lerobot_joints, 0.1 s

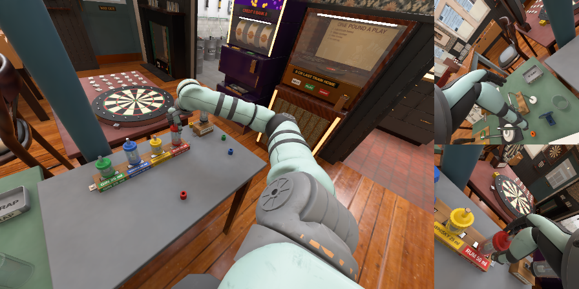R joints 38 76 -21 105 82 -88 70, 535 -406 121, 0 -1 -100, 98 -22 0, 48, tips 13 9 105, 18 70 106, 3 69 105. L joints 97 75 -61 113 109 -101 93, 515 205 284, 0 0 -100, -100 0 0, 81, tips 13 10 103, 18 -89 104, 3 -90 105. Torso joints 234. Base. Head -52 37. Camera 117 -70 515, 40 -63 -67, -78 -61 11
{"right_j1.pos": 37.9, "right_j2.pos": 76.4, "right_j3.pos": -20.5, "right_j4.pos": 104.9, "right_j5.pos": 82.0, "right_j6.pos": -87.8, "right_j7.pos": 70.2, "right_grip.pos": 59, "right_thumb_x.pos": 12.6, "right_thumb_y.pos": 9.2, "right_thumb_z.pos": 104.6, "right_index_x.pos": 18.0, "right_index_y.pos": 69.7, "right_index_z.pos": 105.7, "right_middle_x.pos": 3.1, "right_middle_y.pos": 69.0, "right_middle_z.pos": 105.1, "left_j1.pos": 96.9, "left_j2.pos": 74.9, "left_j3.pos": -60.8, "left_j4.pos": 113.0, "left_j5.pos": 108.7, "left_j6.pos": -100.8, "left_j7.pos": 92.7, "left_grip.pos": 100, "left_thumb_x.pos": 12.7, "left_thumb_y.pos": 10.3, "left_thumb_z.pos": 103.3, "left_index_x.pos": 17.8, "left_index_y.pos": -89.0, "left_index_z.pos": 104.3, "left_middle_x.pos": 3.4, "left_middle_y.pos": -89.5, "left_middle_z.pos": 105.2, "t1.pos": 233.5, "forward.pos": 0.0, "left.pos": 0.0, "turn_left.pos": 0.0, "pan.pos": -52.4, "tilt.pos": 37.1}

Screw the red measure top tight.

{"right_j1.pos": 33.8, "right_j2.pos": 75.6, "right_j3.pos": -14.0, "right_j4.pos": 98.6, "right_j5.pos": 94.6, "right_j6.pos": -77.5, "right_j7.pos": 32.8, "right_grip.pos": 60, "right_thumb_x.pos": 12.6, "right_thumb_y.pos": 8.5, "right_thumb_z.pos": 104.6, "right_index_x.pos": 18.0, "right_index_y.pos": 69.2, "right_index_z.pos": 105.7, "right_middle_x.pos": 3.1, "right_middle_y.pos": 69.3, "right_middle_z.pos": 105.1, "left_j1.pos": 97.0, "left_j2.pos": 74.9, "left_j3.pos": -60.8, "left_j4.pos": 112.9, "left_j5.pos": 108.8, "left_j6.pos": -100.9, "left_j7.pos": 92.7, "left_grip.pos": 100, "left_thumb_x.pos": 12.7, "left_thumb_y.pos": 10.3, "left_thumb_z.pos": 103.3, "left_index_x.pos": 17.8, "left_index_y.pos": -89.0, "left_index_z.pos": 104.3, "left_middle_x.pos": 3.4, "left_middle_y.pos": -89.5, "left_middle_z.pos": 105.2, "t1.pos": 232.8, "forward.pos": 0.0, "left.pos": 0.0, "turn_left.pos": 0.0, "pan.pos": -52.4, "tilt.pos": 37.1}
